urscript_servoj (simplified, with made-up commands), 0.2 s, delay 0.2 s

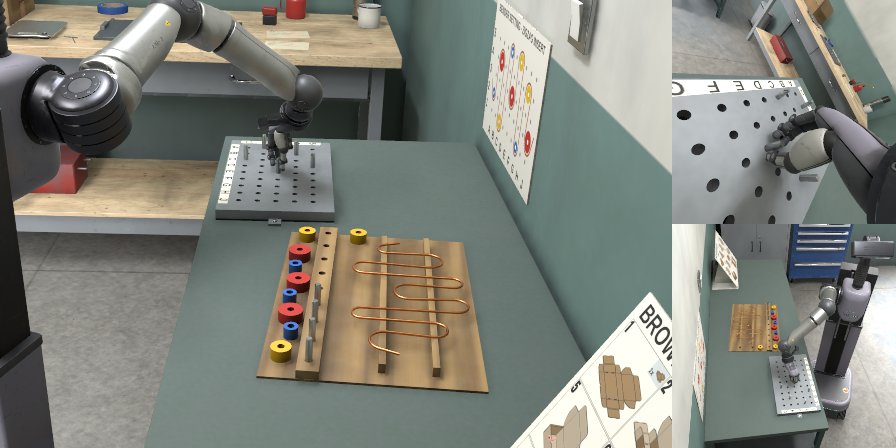R joints 114 -5 -40 80 -88 63 63, 573 -249 44, 0 0 -100, 72 70 0, 16, tips 12 25 105, 21 54 106, 5 53 105, -8 35 51. Torso joints 775. Base. Camera -938 -889 689, 86 29 -43, 34 -94 4
servoj([1.9891, -0.0914, -0.6925, 1.3939, -1.5360, 1.1065, 1.1056])
rq_move(204)
set_thumb([0.012, 0.025, 0.105])
set_index([0.021, 0.054, 0.106])
set_middle([0.005, 0.053, 0.105])
set_ring([-0.008, 0.035, 0.051])
set_torso([0.775])
set_base([0.000, 0.000, 0.0000])

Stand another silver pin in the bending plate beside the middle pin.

servoj([2.1158, -0.1079, -0.7414, 1.5372, -1.5825, 1.1753, 1.0651])
rq_move(179)
set_thumb([0.013, 0.021, 0.105])
set_index([0.021, 0.058, 0.106])
set_middle([0.005, 0.057, 0.105])
set_ring([-0.008, 0.034, 0.055])
set_base([0.000, 0.000, 0.0002])
